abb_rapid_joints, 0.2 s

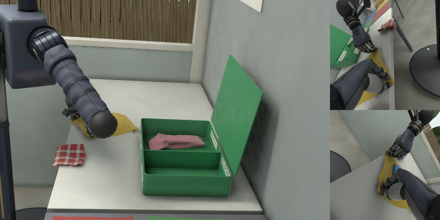R joints 25 55 -79 134 23 -46 -2, 272 -86 20, 21 -3 -98, 15 99 0, 0, tips 15 41 126, 22 51 126, 4 47 126, -13 47 122, -28 49 109. L joints 46 60 -99 133 38 -36 -6, 255 107 20, 9 0 -100, -3 100 0, 3, tips 15 -34 126, 21 -52 126, 4 -51 126, -13 -47 122, -28 -49 109. Torso joints 747. Base. Camera -294 -1586 832, 49 78 -39, 86 -50 8
T_ROB_R: MoveAbsJ [24.9,55.2,-79.4,134.2,22.7,-46.1,-1.8], vmax, fine, tool0;
T_ROB_R: g_MoveTo 0.0;
T_ROB_R: Set_thumb [15.0,41.2,125.5];
T_ROB_R: Set_index [21.6,51.0,125.8];
T_ROB_R: Set_middle [3.6,47.4,126.1];
T_ROB_R: Set_ring [-12.6,46.7,121.6];
T_ROB_R: Set_little [-27.6,49.0,109.5];
T_ROB_L: MoveAbsJ [46.0,59.9,-99.4,132.9,38.3,-36.2,-6.4], vmax, fine, tool0;
T_ROB_L: g_MoveTo 2.7;
T_ROB_L: Set_thumb [15.1,-33.8,125.6];
T_ROB_L: Set_index [21.4,-51.6,125.9];
T_ROB_L: Set_middle [4.0,-51.4,126.5];
T_ROB_L: Set_ring [-12.8,-47.2,121.5];
T_ROB_L: Set_little [-27.9,-49.5,108.8];
Set_torso [747.1];
Set_base [0.0,0.0,0.0];

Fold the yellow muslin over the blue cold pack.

T_ROB_R: MoveAbsJ [25.0,55.2,-79.4,134.2,22.8,-46.1,-1.8], vmax, fine, tool0;
T_ROB_R: Set_thumb [16.0,53.2,120.5];
T_ROB_R: Set_index [20.6,44.0,122.7];
T_ROB_R: Set_middle [4.6,44.3,124.0];
T_ROB_R: Set_little [-27.6,49.6,109.4];
T_ROB_L: MoveAbsJ [46.0,59.9,-99.4,132.8,38.3,-36.2,-6.4], vmax, fine, tool0;
T_ROB_L: g_MoveTo 0.0;
T_ROB_L: Set_thumb [16.0,-53.0,119.8];
T_ROB_L: Set_index [19.9,-41.9,122.8];
T_ROB_L: Set_middle [4.4,-45.8,123.7];
T_ROB_L: Set_ring [-12.8,-47.1,121.5];
T_ROB_L: Set_little [-27.9,-49.4,108.8];
Set_base [-0.1,0.0,0.0];
